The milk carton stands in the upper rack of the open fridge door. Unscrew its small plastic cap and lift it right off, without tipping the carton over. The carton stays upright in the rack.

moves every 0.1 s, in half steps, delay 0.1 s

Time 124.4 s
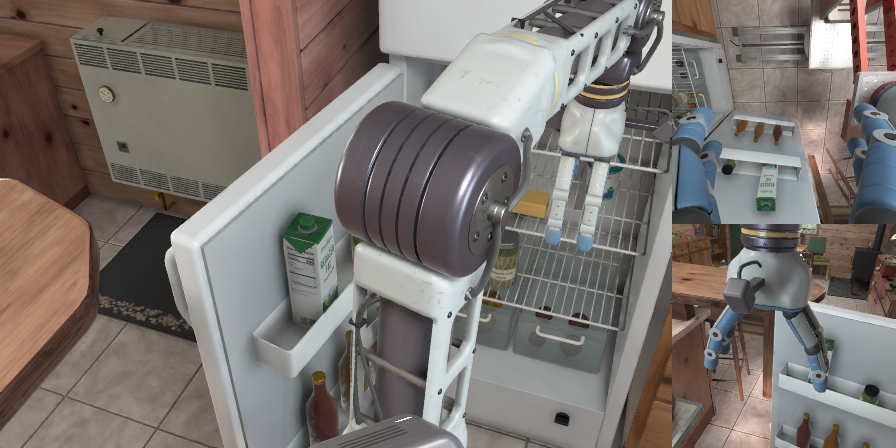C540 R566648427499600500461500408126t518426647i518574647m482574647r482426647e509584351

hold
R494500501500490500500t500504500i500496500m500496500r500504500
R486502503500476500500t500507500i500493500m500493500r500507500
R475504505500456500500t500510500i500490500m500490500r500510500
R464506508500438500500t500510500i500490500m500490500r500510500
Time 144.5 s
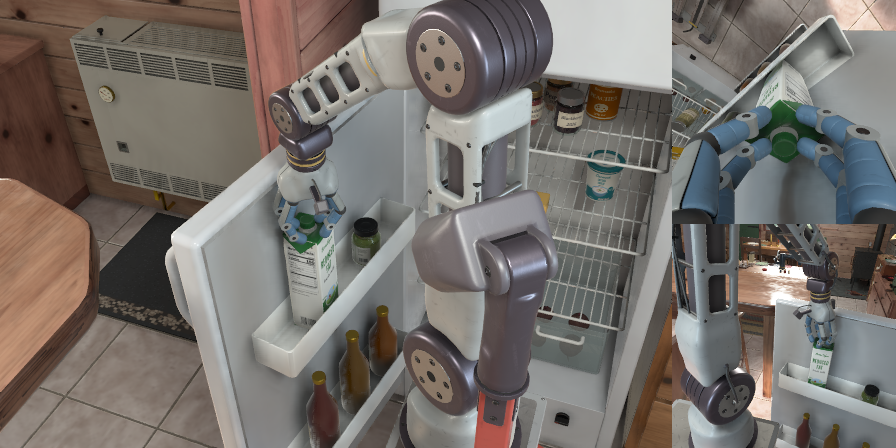C540 R477696481495599515405500469020t518482646i518518646m482520647r482480647e527583407

R502500501500488500500t500506497i500490496m500487495r500513495
R503500502500480500500i500490496r500514495
R505500503500460500500t500504499
R508500505500440500500
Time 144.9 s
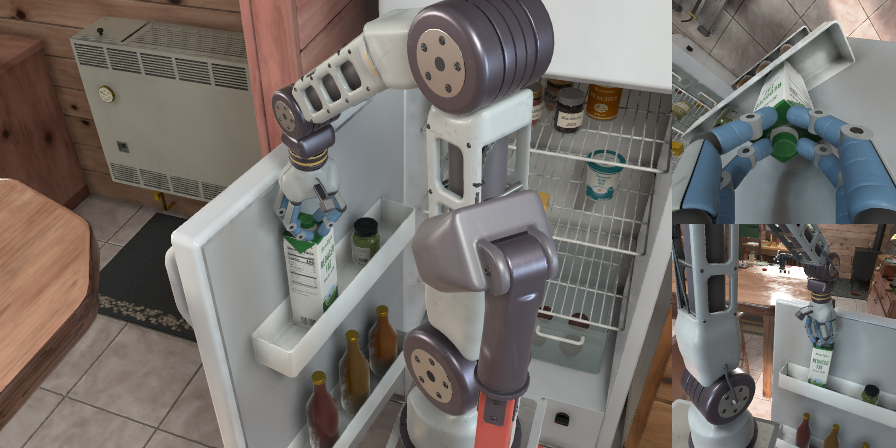C540 R477696481494599514409500459006t518487644i518509643m482519646r482481647e528583407

R510498507498430499500i500499500m500488496
R510498507498432499500
R506494506500446500500
R504490505500462500500
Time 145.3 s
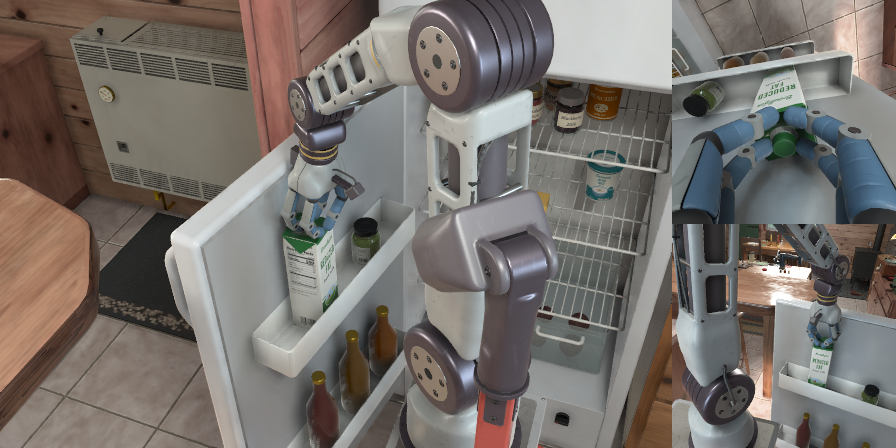C540 R479695483487599509440500420003t518488644i518508643m482519646r482481647e528583407

R502488504500478500500
R502486501500490500500r500513495
R500490500
hold
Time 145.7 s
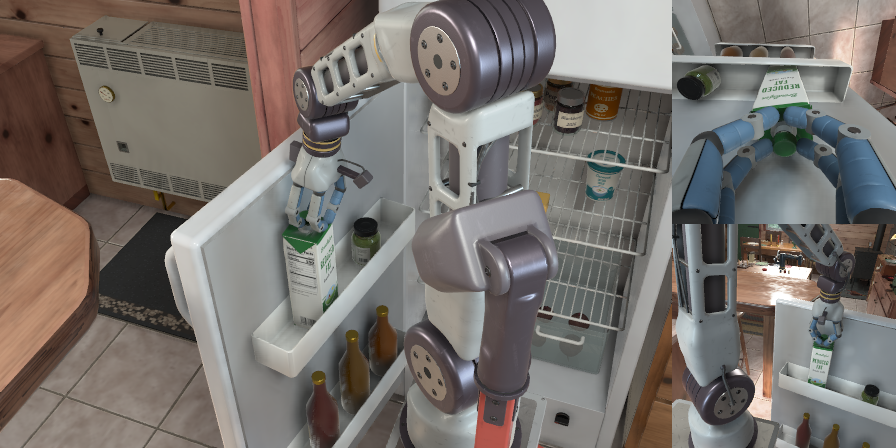C540 R479693483486599508449500414003t518488644i518508643m482519646r482481646e528583407

hold
hold
R500482500
R500464500500502500500
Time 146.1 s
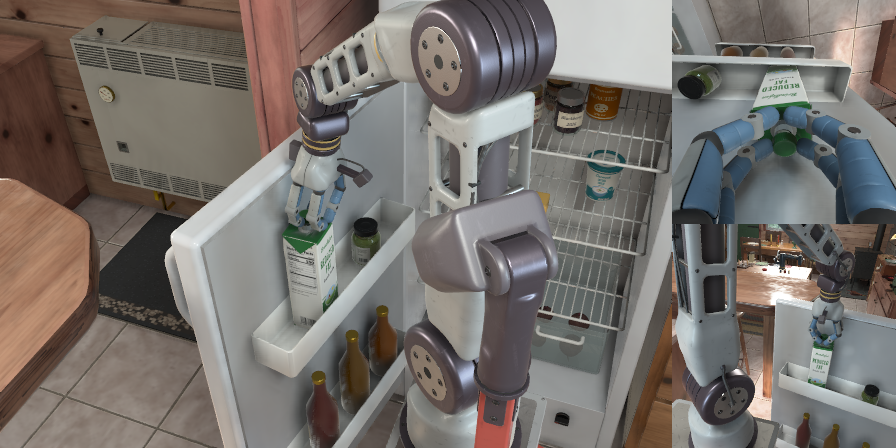C540 R479692483487599508449500414003t518488644i518508643m482519646r482481646e528583406

R501444498
R500432500500504500500
R497420501
R492420505500504500500
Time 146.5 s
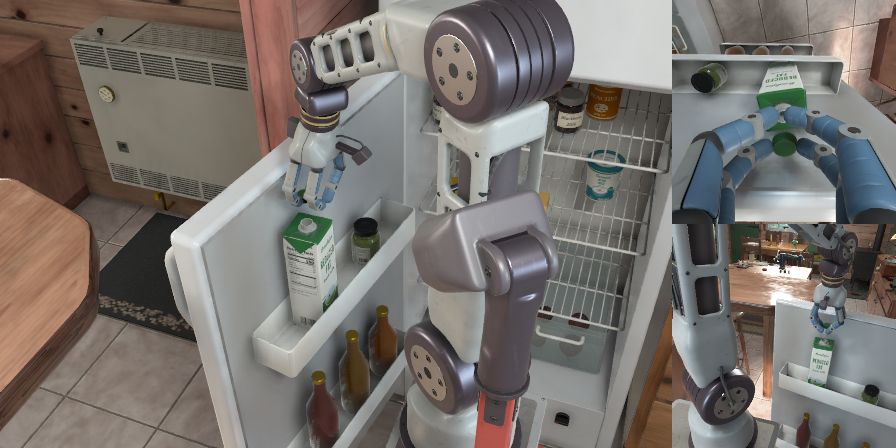C540 R479680483486599508447500415003t518488644i518508643m482519646r482481646e531583402

R480424513
R466436523500504500500
R452462530
R447490534
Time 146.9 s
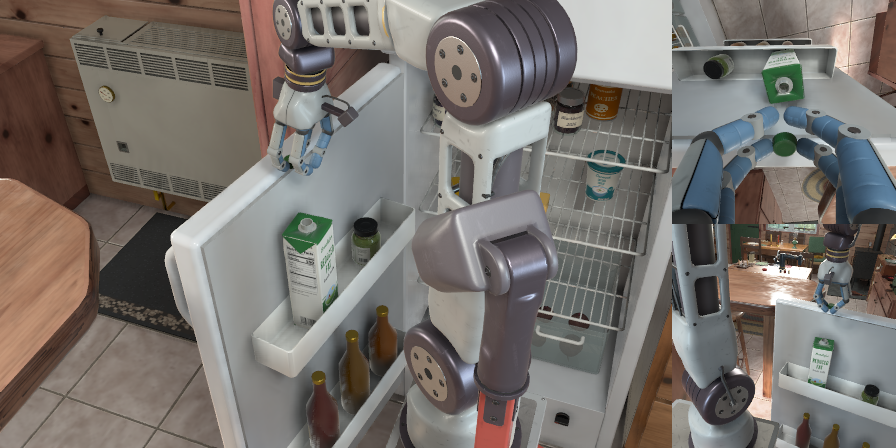C540 R473665487487599509445500416003t518488644i518508643m482519646r482481646e530583403

R450516532
R463528524
R477530514
R490528505
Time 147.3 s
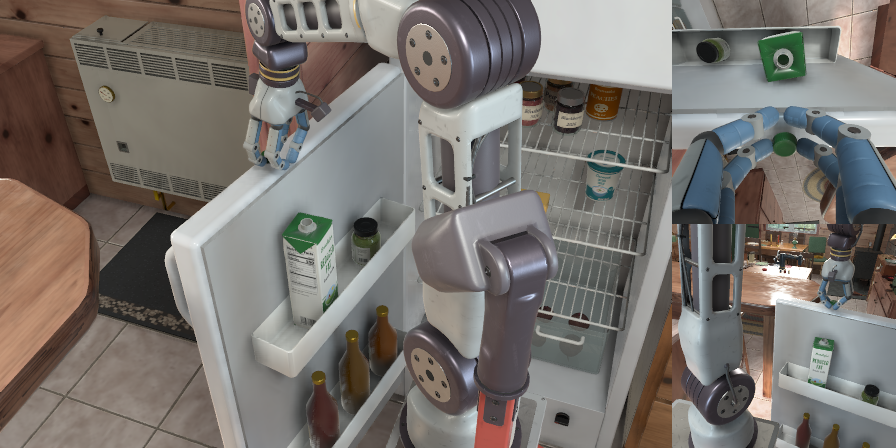C540 R465669493487599508445500416003t518488644i518508643m482519646r482481646e525584411

R497520501
R500510500
R500504500
hold
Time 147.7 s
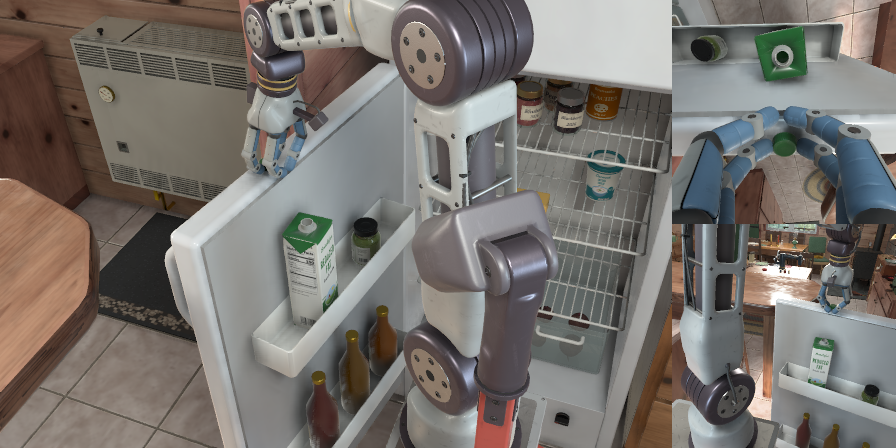C540 R464672493487599508445500416003t518488644i518508643m482519646r482481646e524584412

hold
Rt500498500i500502500m500490496r500511496
Rt500492502i500510503m500498499r500502499
Rt500485503i500518504m500506500r500493500
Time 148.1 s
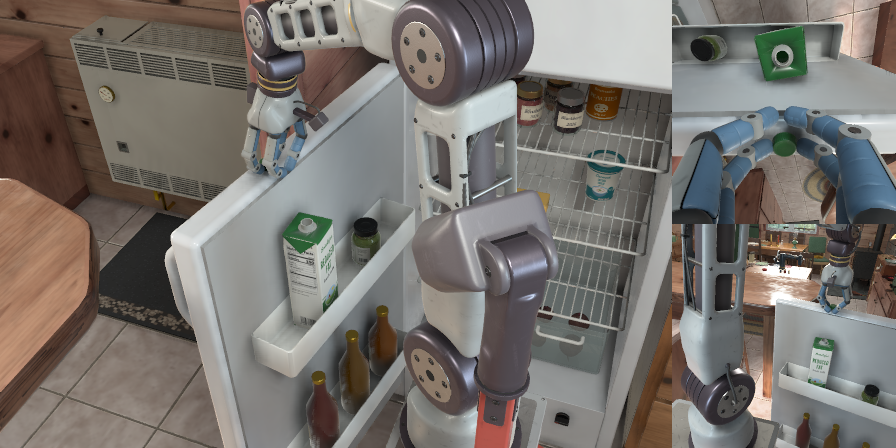C540 R464672493487599508445500416006t518487644i518509643m482520646r482481646e524584412

Rt500485503i500519504m500509501r500490501
Rt500490501i500513502m500510501r500489501
Rm500510501r500490501
Rm500508501
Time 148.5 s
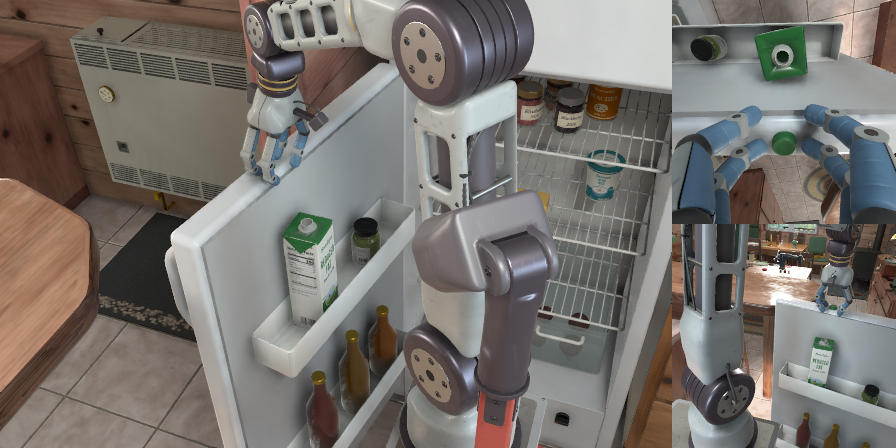C540 R464672493487599509445500416041t518471647i518528647m482527646r482472646e524584412

Rm500507501r500494500
hold
hold
R500502500m500504501r500499500
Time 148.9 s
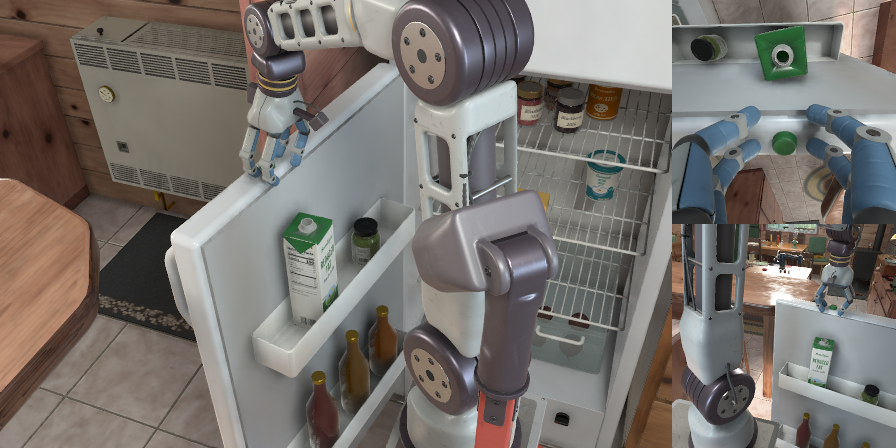C540 R464672493486599509445500416042t518471647i518529647m482530646r482467646e524584412

Rm500503501r500501501
Rr500503500
R500496500r500504500
R500486500m500502501r500504500
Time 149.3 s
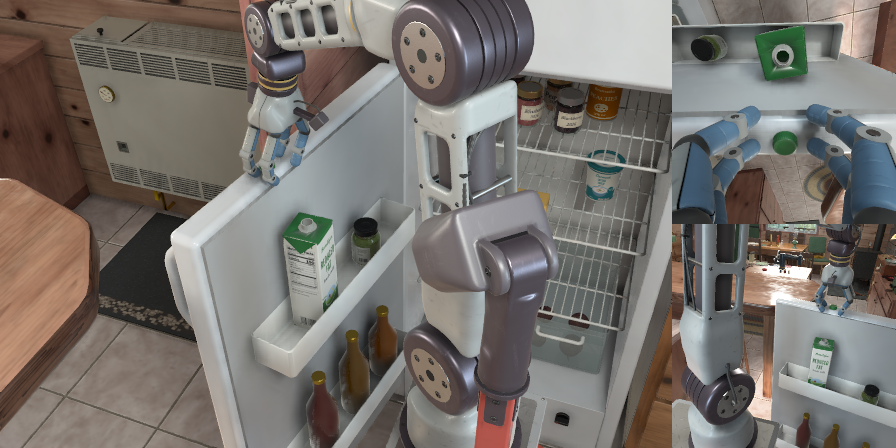C540 R464672493487599508445500416042t518471647i518529647m482532647r482469647e524584412

R504468498m500499500
R509450494m500497500
R517440489
R524436485
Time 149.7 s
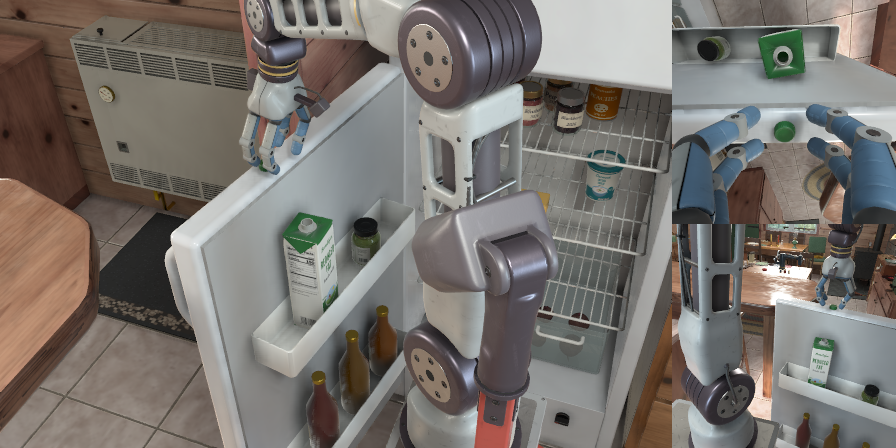C540 R466662492487599509445500416042t518471647i518529647m482530647r482471647e526584409

R528442483
R528452483
R520470487
R510486492
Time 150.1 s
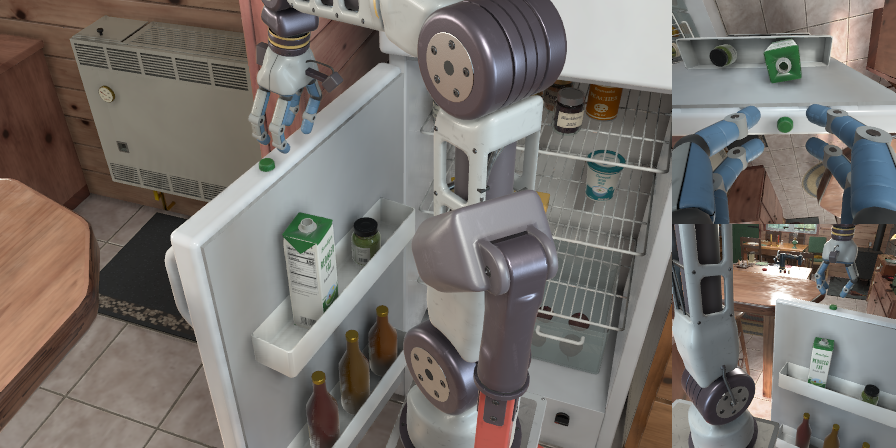C540 R471653488486599509445500416042t518471647i518529647m482530647r482471647e530583404

hold
hold
hold
hold
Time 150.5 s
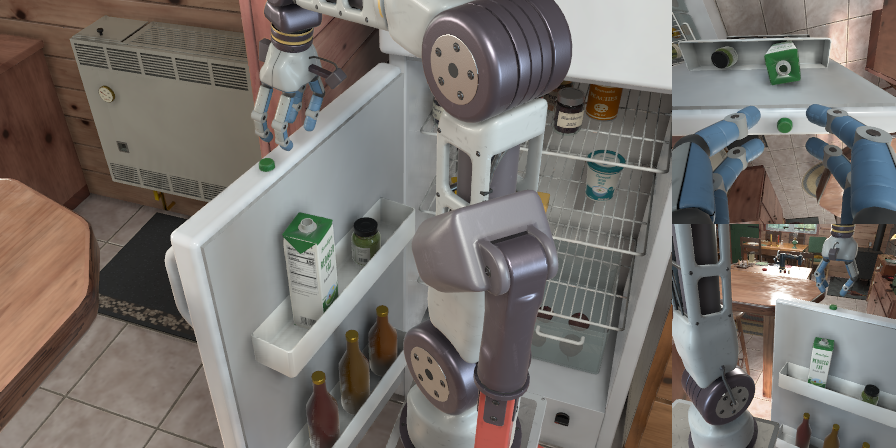C540 R472652488487599508445500416042t518471647i518529647m482530647r482471647e531583403

hold
hold
hold
hold
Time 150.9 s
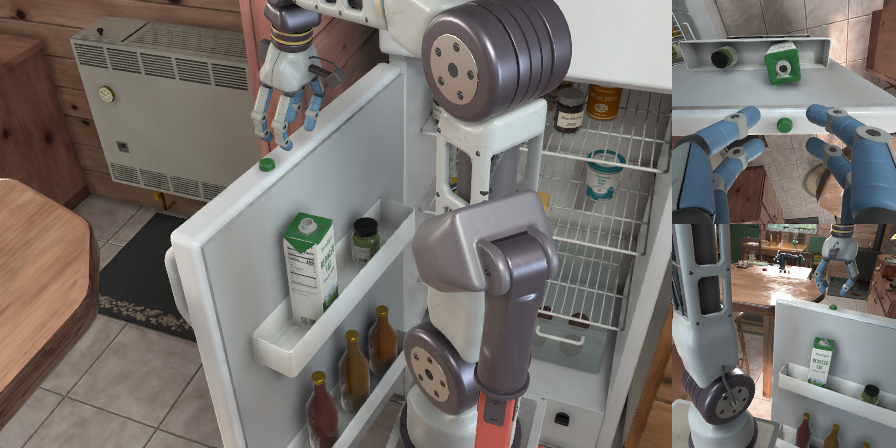C540 R472652488487599508445500416042t518471647i518529647m482530647r482471647e531583403

hold
hold
hold
hold
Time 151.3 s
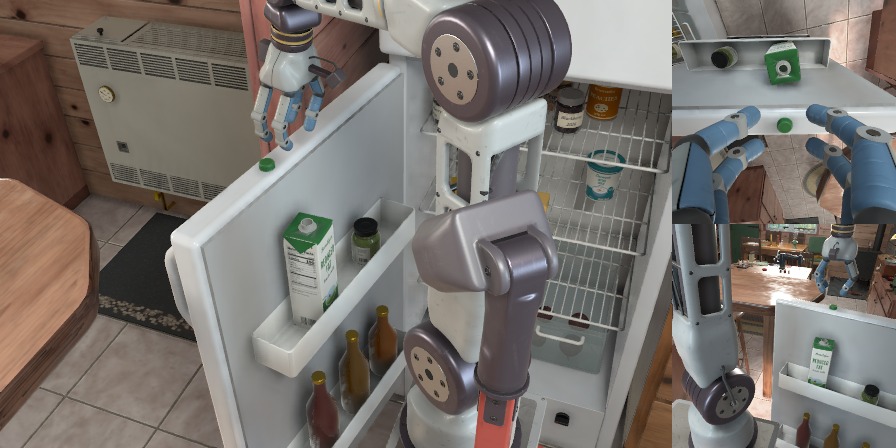C540 R472652488487599508445500416042t518471647i518529647m482530647r482471647e531583403

hold
hold
hold
hold
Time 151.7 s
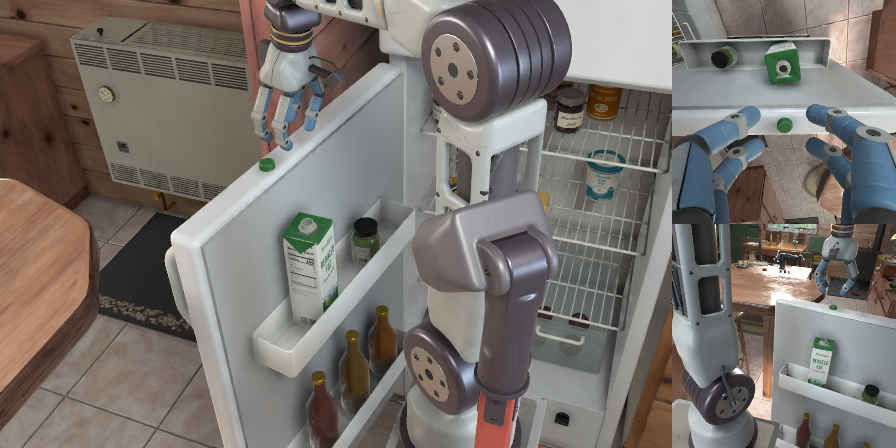C540 R472652488487599508445500416042t518471647i518529647m482530647r482471647e531583403

done
